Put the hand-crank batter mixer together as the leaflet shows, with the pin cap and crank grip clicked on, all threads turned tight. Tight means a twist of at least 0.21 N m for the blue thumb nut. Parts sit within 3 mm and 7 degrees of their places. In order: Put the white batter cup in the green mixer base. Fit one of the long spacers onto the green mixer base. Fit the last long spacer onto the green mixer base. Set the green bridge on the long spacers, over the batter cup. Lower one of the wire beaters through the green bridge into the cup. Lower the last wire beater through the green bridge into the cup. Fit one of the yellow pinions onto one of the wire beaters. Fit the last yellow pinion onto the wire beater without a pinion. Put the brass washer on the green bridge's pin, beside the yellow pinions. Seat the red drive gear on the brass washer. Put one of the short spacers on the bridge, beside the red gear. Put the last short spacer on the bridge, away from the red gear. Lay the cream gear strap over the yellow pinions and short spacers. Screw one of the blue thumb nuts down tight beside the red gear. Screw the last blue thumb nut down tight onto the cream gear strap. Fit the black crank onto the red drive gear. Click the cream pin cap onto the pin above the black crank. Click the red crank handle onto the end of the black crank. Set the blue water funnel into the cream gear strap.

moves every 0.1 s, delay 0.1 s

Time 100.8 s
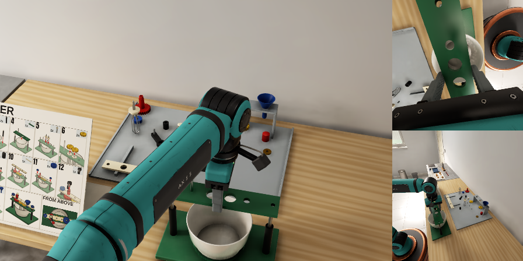C539 R516699431500600500476500403056

R499504499
R499504499
R499504499
R499504499
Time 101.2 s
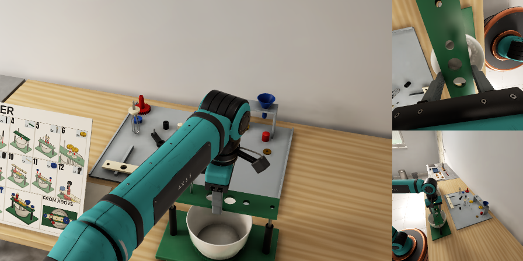C539 R516701431500600500476500403056

R499505499
R499505499
R500505499
R500505499
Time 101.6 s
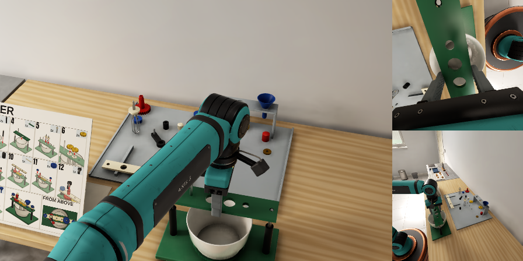C539 R515703431500600500476500403056

R500505499
R499505499
R499504499
hold
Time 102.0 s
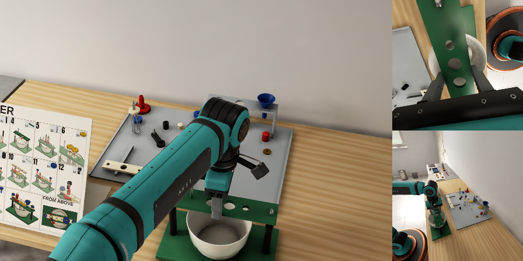C539 R515705431500600500476500403056

R500500499500500499500
hold
hold
R499499498
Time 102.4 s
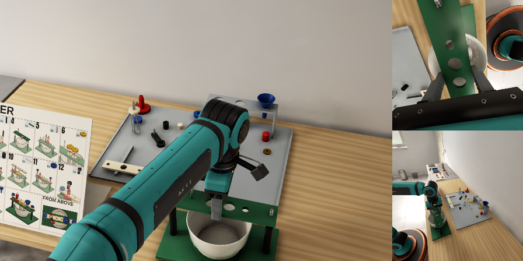C539 R516706431500600500476500403056

R499500498
R500500498
hold
R501499500
hold
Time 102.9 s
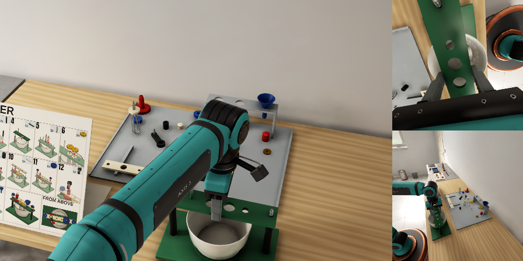C539 R516706431500600500475500403056

R500499501
R499498501
R498498500
R497498499
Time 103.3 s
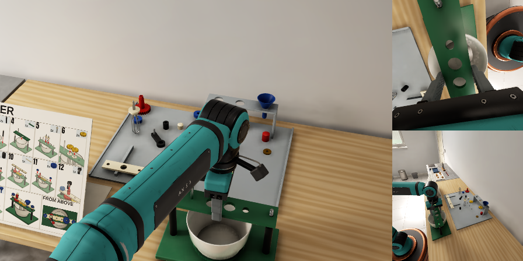C539 R516706432500600500475500403056

R498498498
R499498497
R499498498
R500498499
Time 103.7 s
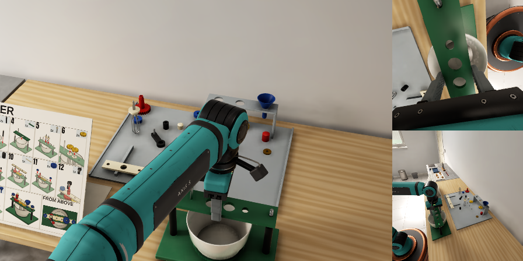C539 R515706431501600500476500403056

hold
hold
R499499498
R498500498
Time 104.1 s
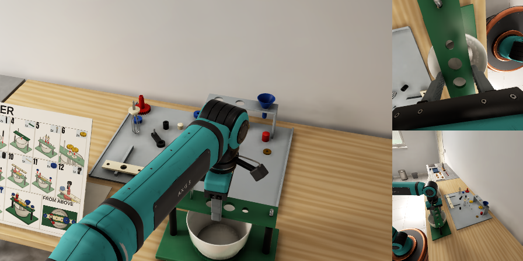C539 R516706431500600500476500403056

hold
R498499500
R498499501
R499499502
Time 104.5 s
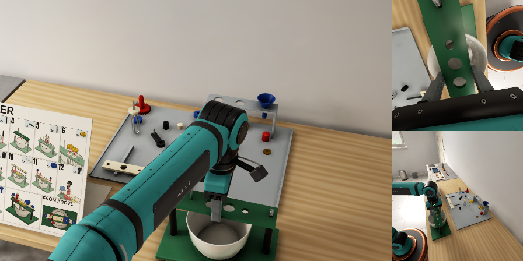C539 R515706431501600500475500403056

R500498502
R501498501
R502498499
R502498498
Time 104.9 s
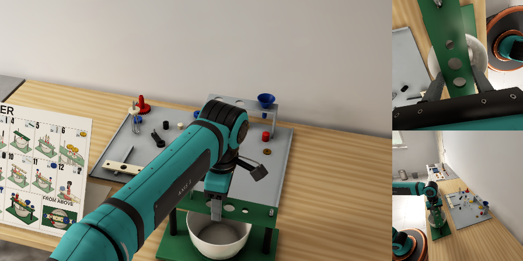C539 R516706432500600499475500403056

R501498497
R499498497
R498498497
hold
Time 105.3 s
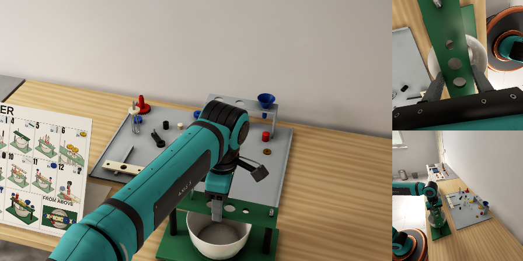C539 R516706431500600500475500403056

R498498499
R499498500
hold
hold
hold
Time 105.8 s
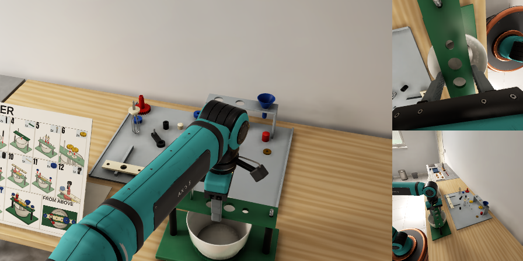C539 R516706431500600500476500403056

R499506499
R499514499
R499520499
R500519499
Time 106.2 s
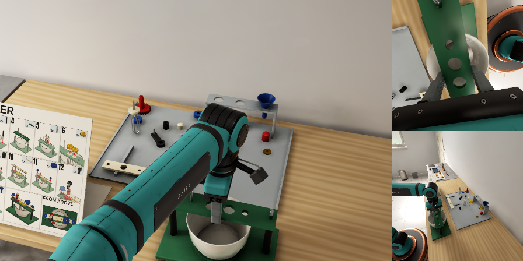C539 R515709431500600500476500403056

R500513499
hold
hold
hold
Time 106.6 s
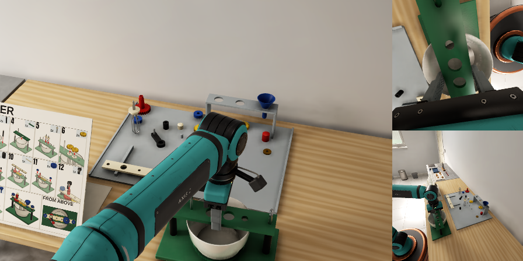C539 R516714431501600500476500403056

R499500499500500501510
R499500499500500501509
hold
hold
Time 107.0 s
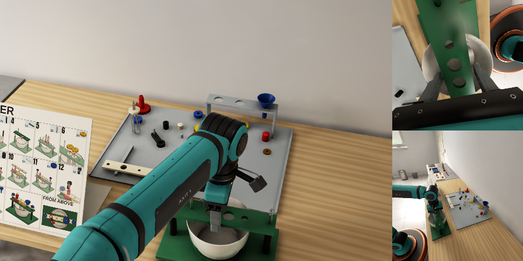C539 R515714431500600500476500403065

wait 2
R500491499
R500482501
R499471507501498500500
R498466517500497500500
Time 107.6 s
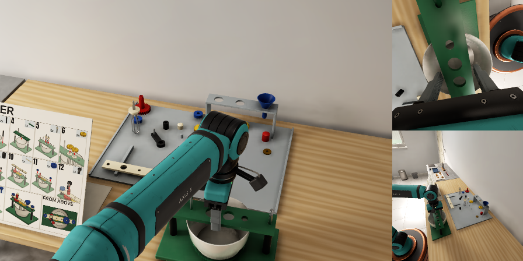C539 R516711432500600500476500403065

R496472535500494500500
R495483552500491500500
R494492564500489500500
R494496569500488500460
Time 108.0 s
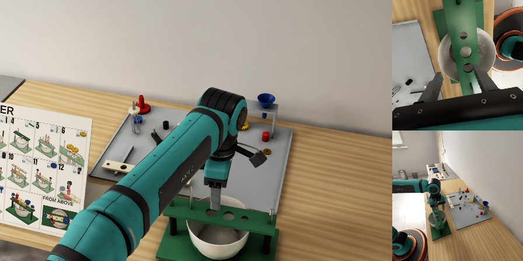C539 R515703441500600500481500402065

R493496570501488500460
R493496570501488500462
R493497570501487500500
R493497570500487500500
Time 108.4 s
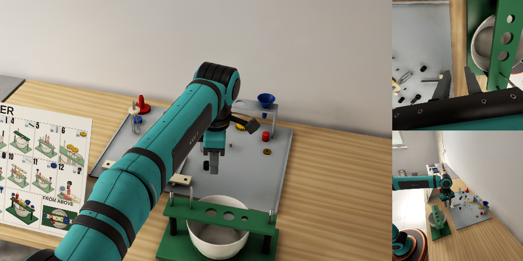C539 R513702463500600500494500400024

R493497570500487500500
R493496570501488500500
R493496570501488500500
R494496569501488500500
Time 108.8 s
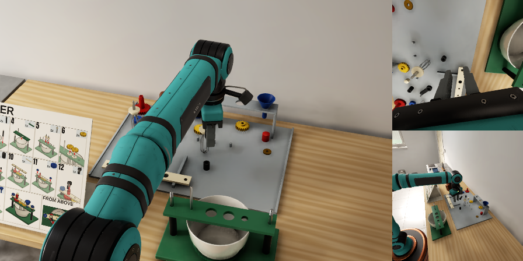C539 R511701489500600500510500401024

R494498564501489500500
R495501555501490500500
R497507536
R498512518
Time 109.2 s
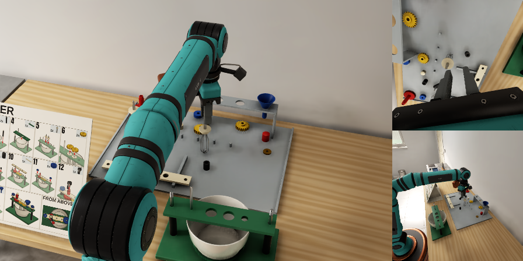C539 R510701510500600500523500403024

R499511505
hold
R500501499
hold
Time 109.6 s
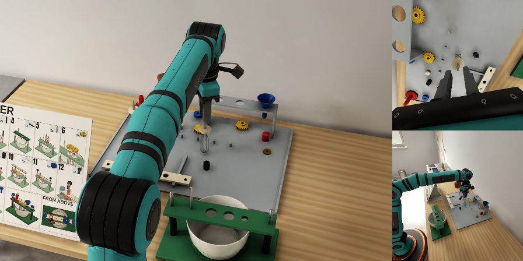C539 R509704513500600500524500403024

hold
hold
R500500499500493500500
R500501499500487500500
R500505498499481500500
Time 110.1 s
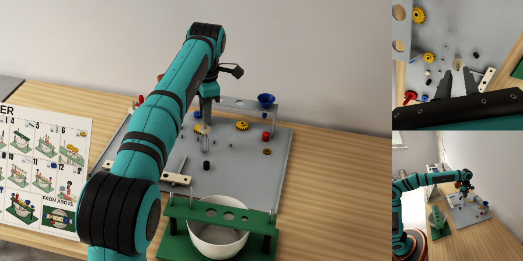C539 R509704513500600501527500404024

R500508498499481500500
R500514498500486500500
R500518499500492500500
R500519499
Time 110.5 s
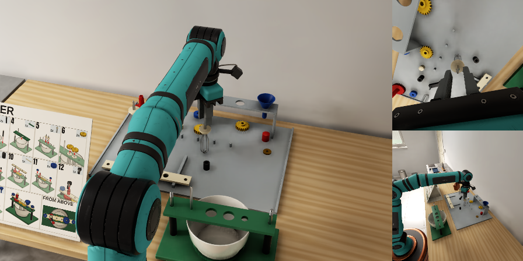C539 R509709513500600500545500411024

R500516499
R500510499
R500504499
hold
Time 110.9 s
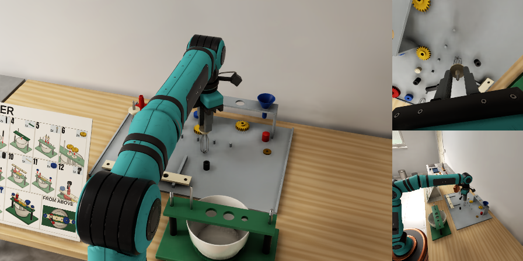C539 R509713513500600500546500411024

hold
R500499499500500500476
hold
hold
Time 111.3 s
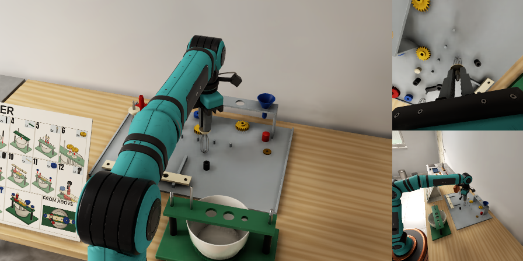C539 R509713513500600500546500411007

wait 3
R500490499
R500481498
R500467491500501500500
R500459481
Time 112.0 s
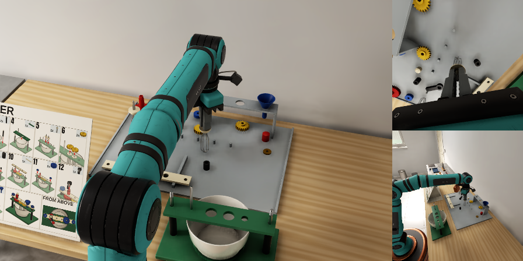C539 R509710512500600500546500411007

R501460462500503500500
R502466445501504500500
R502473433500505500500
R502475428500505500500
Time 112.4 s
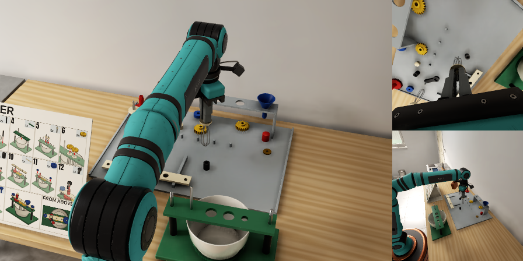C539 R510700503500600500544500410007

R502476427500505500500
R502477428500505500500
R502476427499505500500
R502476427499505500500
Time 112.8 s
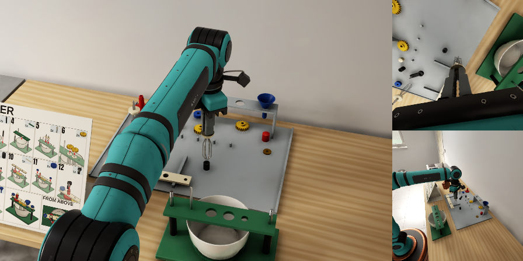C539 R510691477500600501538501408007

R502476427499505500500
R502476427500506500500
R501476428500506500500
R502478429500505500500
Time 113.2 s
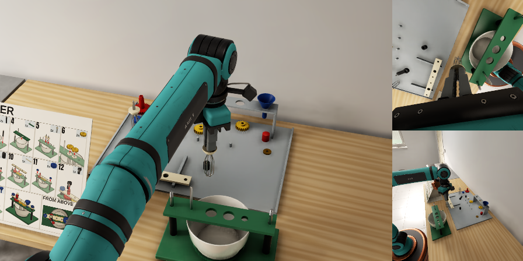C539 R511685457500600500534500406007

R501489438499504500500
R501502450499503500500
R501514469
R500519485
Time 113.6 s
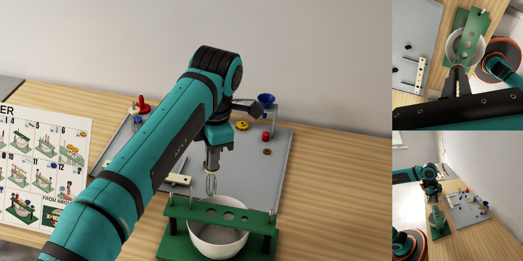C539 R511680436499600501529501404007

R500515494
hold
hold
hold
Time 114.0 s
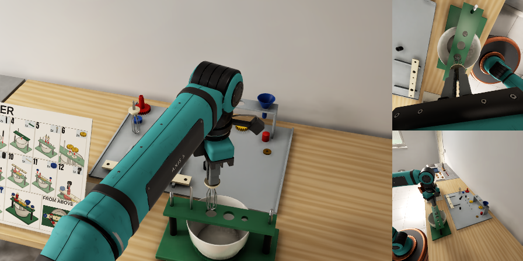C539 R511686432500600500528500404007

hold
R500500500
R500502500500501500500
R500504500
R499505499
R499506499
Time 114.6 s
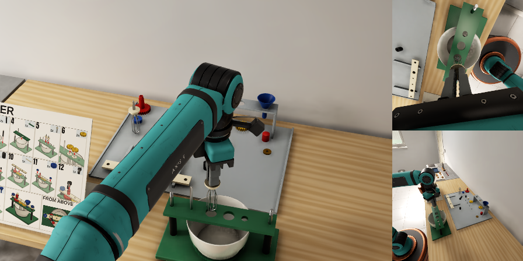C539 R511687433500600500527500404007

R499505499
R500505499
R500505499
R500506499
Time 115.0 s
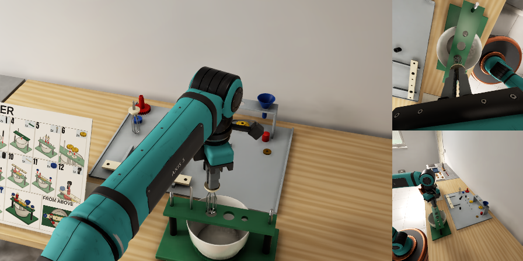C539 R511689433500600500527500404007

R499506499
R499505499
hold
hold
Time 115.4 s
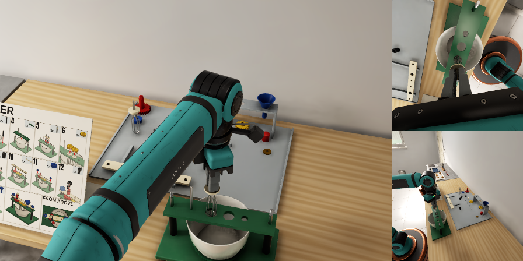C539 R511691433500600500527500404007

hold
R500506499
R500513499
R500523499
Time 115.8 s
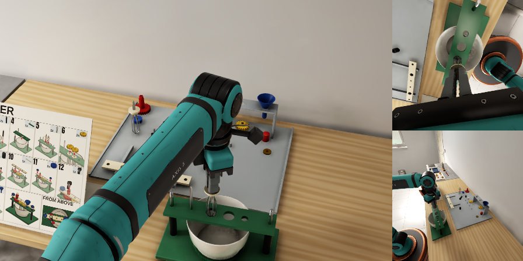C539 R511693433500600500527500404007

R499529499
R499533499
R499533499
R500529499
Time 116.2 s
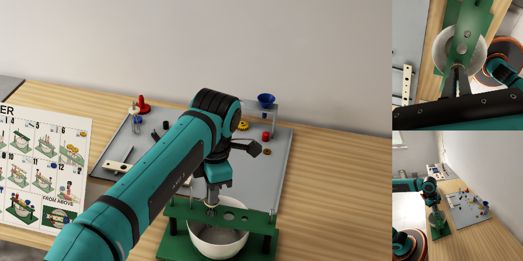C539 R511703433500600500527500404007

R500523499
R500513499
hold
hold
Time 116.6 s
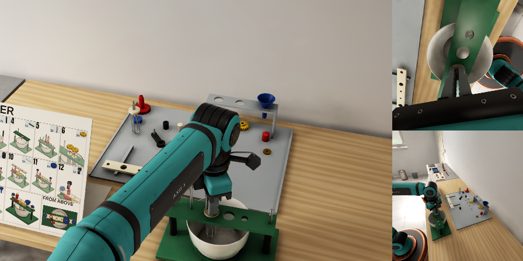C539 R511709433500600500527500404007

hold
R499499499501500499517
hold
hold
R500499499500500500500
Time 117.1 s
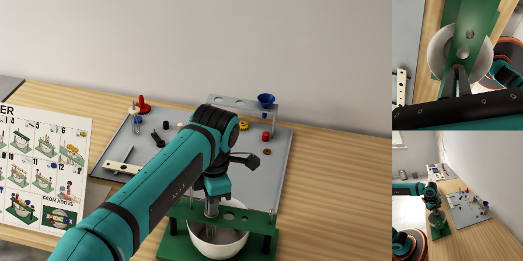C539 R511709432500600500527500404007

hold
hold
hold
R499499499
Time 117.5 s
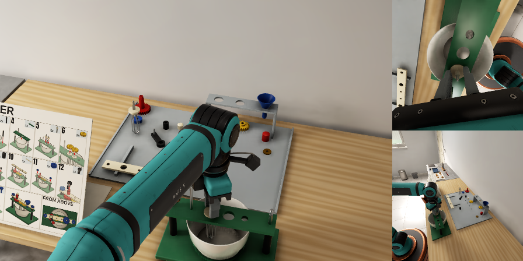C539 R511709432500600500527500404024

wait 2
R500491499
R499481500
R498465502
R495455507
R487460524
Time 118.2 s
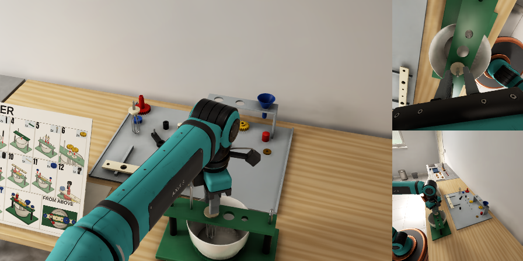C539 R511703433500600500527500404024

R477473542
R469488557
R465496564500501500500
R464499565
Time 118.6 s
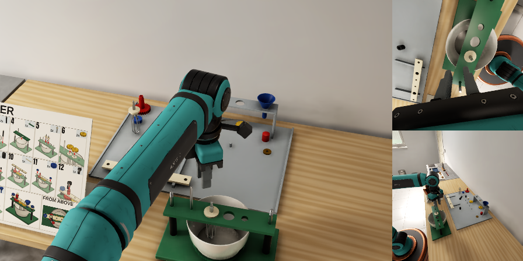C539 R506694444500600500527500404024

R464500566
R464500566
R464501566
R464501566500501501500
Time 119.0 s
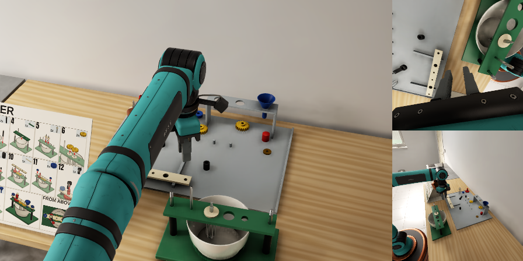C539 R493694468501600500526500403024

R464501566
R464501566
R464501566
R464501566
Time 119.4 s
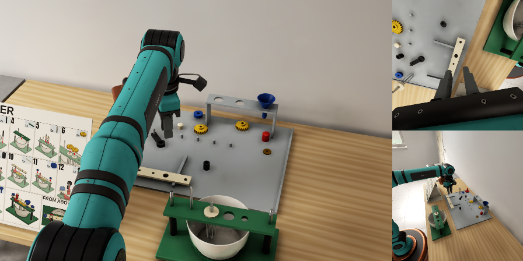C539 R482695489500600499525499403024

R465500566501501500500
R465500565
R465500565
R465500565
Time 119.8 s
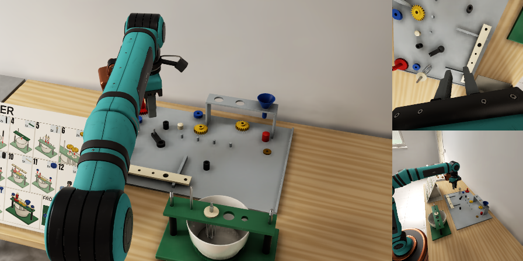C539 R471695511500600499524499403024

R466502563
R471510554
R478519541
R487524524
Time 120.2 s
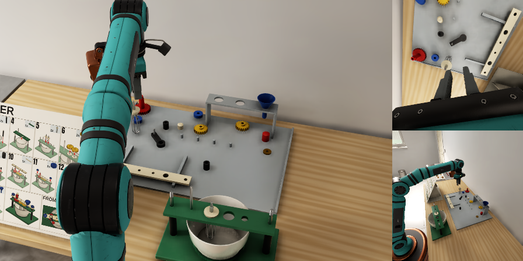C539 R460697531500600499524499403024

R494522511
R499515503
hold
hold
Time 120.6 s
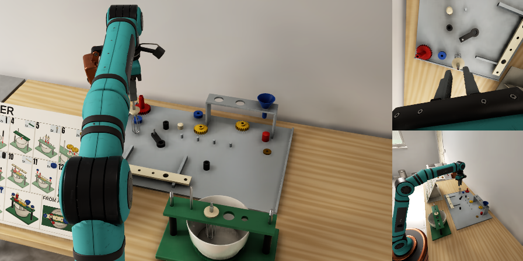C539 R458704536500600500524500403024

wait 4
R501498498
hold
hold
R501499498500492500500
R501500498500484500500
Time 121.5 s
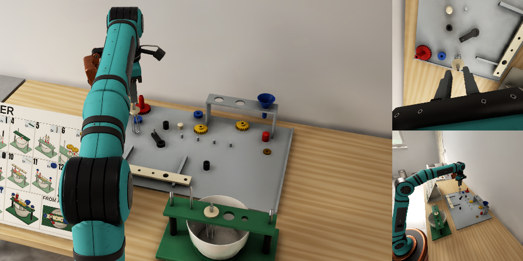C539 R458704536500600500524500403024

R501501498500474500500
R501503498500471500500
R501510498500476500500
R501518498500485500500
